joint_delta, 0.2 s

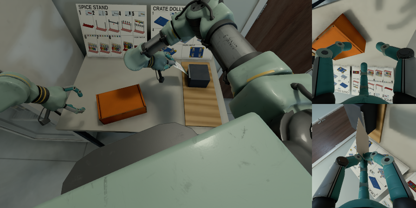R joints 91 18 -127 90 115 -136 87, 542 -304 178, 17 -84 -51, 81 42 -42, 0, tips 0 -6 146, 7 4 145, -6 3 146. L joints 66 51 -79 110 94 -76 -19, 503 185 145, 22 -33 -92, 17 94 -30, 61, tips 0 38 147, 34 -20 146, -33 -19 146. Torso joints 496. Base. Head -23 60. Camera 89 -24 674, 45 -19 -87, -38 -92 0

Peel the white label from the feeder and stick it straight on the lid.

R504481491674398487541500t500511494i490494494m514492491 L500500500500500500500499t500500500i500500500m500500500 B500500500 E501500
